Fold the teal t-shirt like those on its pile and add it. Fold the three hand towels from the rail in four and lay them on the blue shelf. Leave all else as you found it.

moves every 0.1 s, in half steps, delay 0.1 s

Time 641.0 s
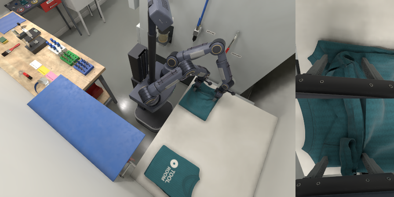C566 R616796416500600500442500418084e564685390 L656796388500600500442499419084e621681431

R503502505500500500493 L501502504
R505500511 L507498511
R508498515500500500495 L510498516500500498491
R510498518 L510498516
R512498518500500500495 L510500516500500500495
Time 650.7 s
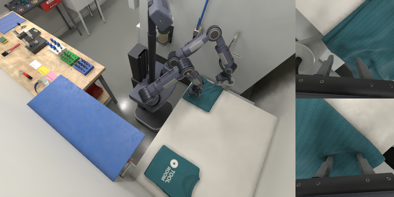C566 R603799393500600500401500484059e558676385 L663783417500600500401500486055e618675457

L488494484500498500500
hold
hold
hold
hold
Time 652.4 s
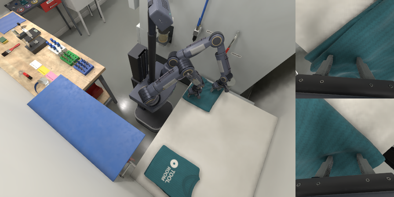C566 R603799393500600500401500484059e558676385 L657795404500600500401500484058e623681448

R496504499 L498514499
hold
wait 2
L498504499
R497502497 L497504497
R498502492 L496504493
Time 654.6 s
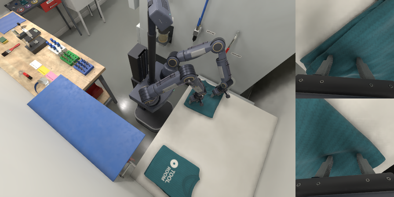C566 R603799376500600500403500474059e560675372 L657798392500600500403500474058e625685438

R496502458498490500500 L489504480500490500500
R497502460498490500500 L489504480500490500500
R497504460500490500500 L487504480500490500500
R494504458500488500500 L487504480500488500500
R496502456500486500500 L485504479500486500500
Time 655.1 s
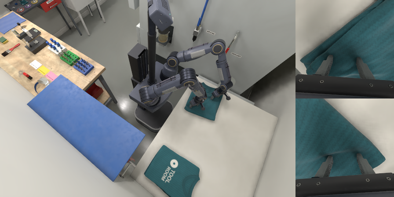C566 R603799366500600500406500466059e560675364 L655798387500600500406500466058e624685434

R495502454500486498500 L485504481500484500500
R499502451500484498500 L483504481500484500500
R498504449498482500500 L482504484500482500500
R500504447498480500500 L478504485500480500500
R502502446500478500500 L476504485500476500500
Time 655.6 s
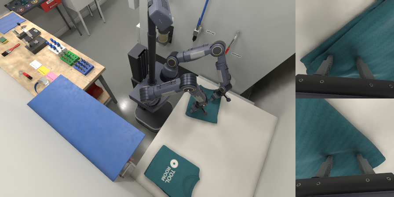C566 R603799355500600500411500454059e560675355 L652798382500600500411500454058e623684430

R502502446500476500500 L476504485500476500500
R504504446500474498500 L474504486500476500500
R506504445500474498500 L473504488500474500500
R506502445500474500500 L468504487500472500500
R506502445498472500500 L468504487500472500500
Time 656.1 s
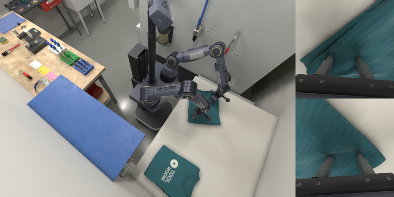C566 R605799342500600500423500436059e559677344 L647798379500600500423500437058e620682425

R507504449500472500500 L466504487500474500500
R507502451500472500500 L464504488500474500500
R508502453500474498500 L462504488500472502500
R506504455500474498500 L462504486500472502500
R505504458500474500500 L460504489502474500500
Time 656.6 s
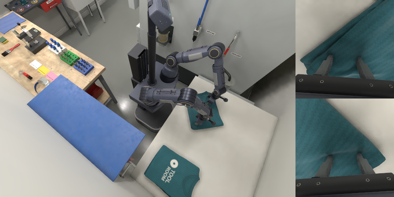C566 R607799330500600500440500420059e557680335 L639798375500600499440500420058e616679420

R503504460498476500500 L460504489502476500500
R502502465500476500500 L458504487500476502500
R502502467500476500500 L458504487500476502500
R501504467500476500500 L456504488500476500500
R501504471500476498500 L456504488500476500500
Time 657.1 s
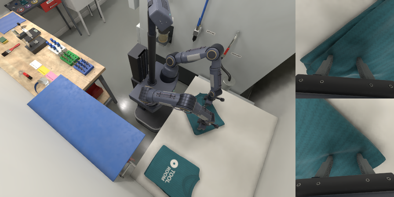C566 R609799321500600500459500409059e556683328 L630798372500600500459500409058e611677414

R501502471500476498500 L454504488500476502500
R500502473500476500500 L454504488500476502500
R500504475500476500500 L454504488500476500500
R500504475500476500500 L452504487502476500500
R499502478500476500500 L450504487502476501500
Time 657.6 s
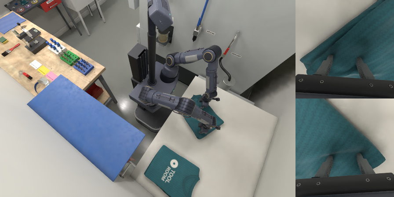C566 R610799314500600500479500402059e554685323 L620798368500600499479499402058e604674409

R499502478500476500500 L449504485500476502500e476498477
R498504482500476500500 L452504487500478500500e477498479
R498504484500476500500 L450504487500478500500e472498476
R497502486500476500500 L450504487500478502500e467498475
R495502487500478500500 L454504488500478502500e470500476
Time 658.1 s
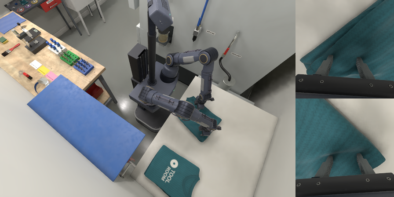C566 R610799309500600500499500400059e553687319 L608798364501600500499500400058e596672403

R496504491500480500500 L457504490500480502500
R496504493500482500500 L461504491500482500500
R495502495500484500500 L463504492500484500500
R495502495500488500500 L468504493502488501500
R495504495500490500500 L474504494502490501500
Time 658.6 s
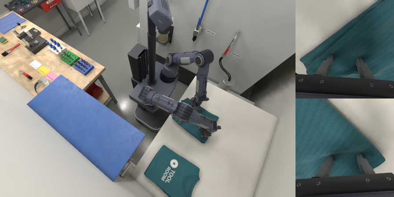C566 R610799307500600500516500401059e551688316 L599798361501600499516499401058e588671398

R495504497500492500500 L481504496500492502500
L487504499
L492504502
hold
hold
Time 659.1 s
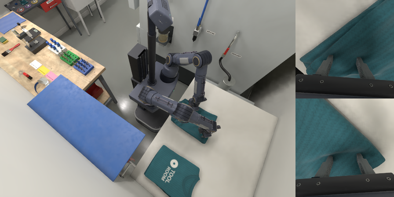C566 R609799306500600500522500402059e551689316 L595798360500600500522500402058e585671396

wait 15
R498502500
R496496499500498500500
R494488499500496500497
R492476500
R490468502498496500500
R487468505498492500500
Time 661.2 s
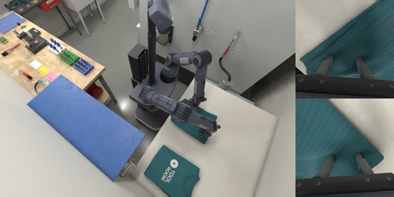C566 R608796306500600500523500403056e549687316 L595798360500600500522500402058e585671397

R479474509500488500500
R472482511500486500500
R466486512500484500497
R461490517500484500500
R456492521500484502500
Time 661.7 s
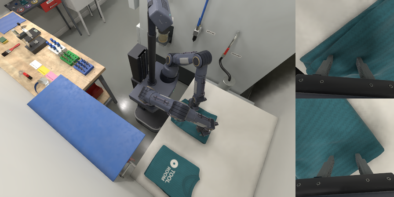C566 R602791308501600500535500406053e544681316 L595798360500600500522500402058e585671397

R456494523500484502500
R456494525500484500496
R459498526500484500500
R462500523500486500500
R464506523500488500500
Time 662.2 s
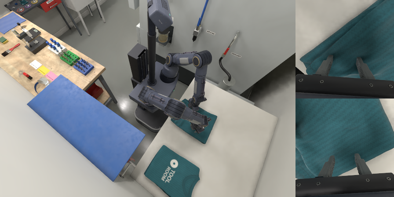C566 R591790314500600500548500412049e537675317 L595798360500600500522500402058e585671397

R464510523500490500496
R464516523500490500500
R466518522500490500500
R470520521500492500500
R474518520500492500500
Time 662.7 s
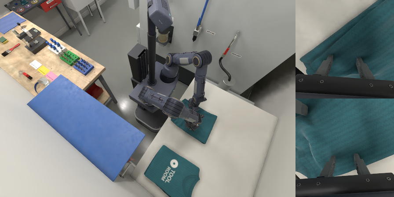C566 R583793319500600500556500417045e535672317 L595798360500600500522500402058e585671397

R476516520
R474514520500498500497
R472512521
R472508521
R472506523500500502496
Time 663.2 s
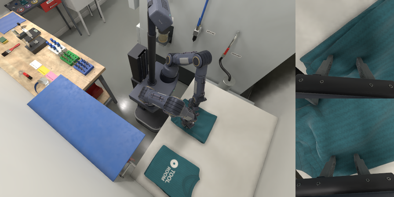C566 R576797324500600500558500418045e535672319 L595798360500600500522500402058e585671397

R471504523500500502508
R471502523
R471502523
R470502521500500500503
R468502522
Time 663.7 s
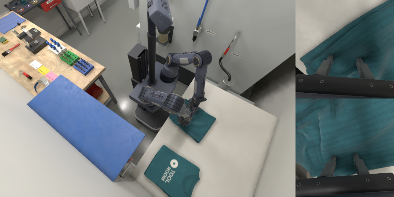C566 R569798329500600500558500418044e535669322 L595798360500600500522500402058e585671397

R469502524
R469502524
R471502523
R469502524
R469502524
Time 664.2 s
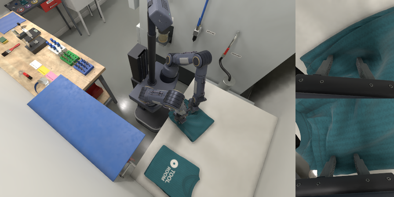C566 R562798335500600500558500418044e535667326 L595798360500600500521500402058e585671397

R468502522
R469502524
R469502524
R470502521
R474502519
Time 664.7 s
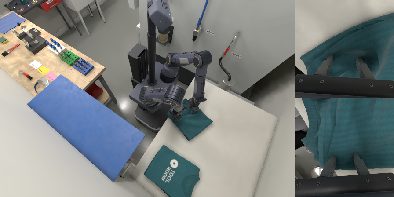C566 R555798340501600500558500418044e536664332 L595798360500600500521500402058e586671397

R481502515
R486500509
R491494506e490498494
R495486503
R498476500
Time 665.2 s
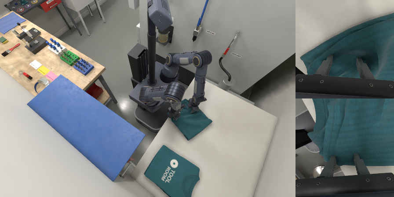C566 R551797342500600500558500418044e536663335 L595798360500600500521500402058e586671397

R502468500500500500503
R507472496
R516478490500500500504
R528484479
R540488470
